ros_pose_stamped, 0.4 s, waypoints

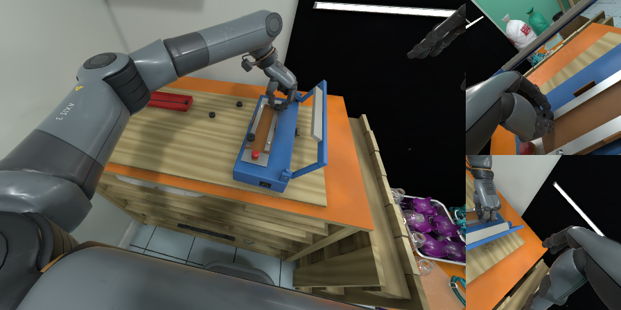R 523 -303 320, 0 0 -100, 97 26 0, 96, tips 17 -13 122, 29 106 123, 6 107 125, -18 107 121. L 631 -37 112, 0 0 -100, 6 100 0, 15, tips 17 -31 124, 25 -64 125, 6 -62 124, -13 -42 57. Base. Camera 124 15 480, 59 12 -80, 19 -98 0
right_pose: {position: {x: 0.5227, y: -0.3027, z: 0.3203}, orientation: {x: 0.609, y: 0.793, z: -0.003, w: 0.000}}
right_gripper: {position: 0.0960}
right_thumb: {thumb_x: 0.0169, thumb_y: -0.0128, thumb_z: 0.1219}
right_index: {index_x: 0.0291, index_y: 0.1060, index_z: 0.1235}
right_middle: {middle_x: 0.0056, middle_y: 0.1070, middle_z: 0.1246}
right_ring: {ring_x: -0.0180, ring_y: 0.1069, ring_z: 0.1211}
left_pose: {position: {x: 0.6306, y: -0.0373, z: 0.1120}, orientation: {x: -0.029, y: -1.000, z: 0.002, w: 0.002}}
left_gripper: {position: 0.0150}
left_thumb: {thumb_x: 0.0169, thumb_y: -0.0311, thumb_z: 0.1235}
left_index: {index_x: 0.0250, index_y: -0.0635, index_z: 0.1252}
left_middle: {middle_x: 0.0056, middle_y: -0.0617, middle_z: 0.1244}
left_ring: {ring_x: -0.0135, ring_y: -0.0421, ring_z: 0.0569}
base: {forward: 0.0000, left: 0.0000, turn_left: 0.000}

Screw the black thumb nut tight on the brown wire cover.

right_pose: {position: {x: 0.5223, y: -0.3034, z: 0.3201}, orientation: {x: 0.609, y: 0.793, z: -0.002, w: 0.000}}
right_thumb: {thumb_x: 0.0168, thumb_y: -0.0127, thumb_z: 0.1219}
right_index: {index_x: 0.0291, index_y: 0.1059, index_z: 0.1235}
right_ring: {ring_x: -0.0180, ring_y: 0.1068, ring_z: 0.1211}
left_pose: {position: {x: 0.6299, y: -0.0377, z: 0.1128}, orientation: {x: -0.197, y: -0.980, z: 0.001, w: -0.002}}
left_gripper: {position: 0.0005}
left_thumb: {thumb_x: 0.0185, thumb_y: -0.0508, thumb_z: 0.1173}
left_index: {index_x: 0.0240, index_y: -0.0514, index_z: 0.1212}
left_middle: {middle_x: 0.0056, middle_y: -0.0543, middle_z: 0.1211}
left_ring: {ring_x: -0.0133, ring_y: -0.0418, ring_z: 0.0572}
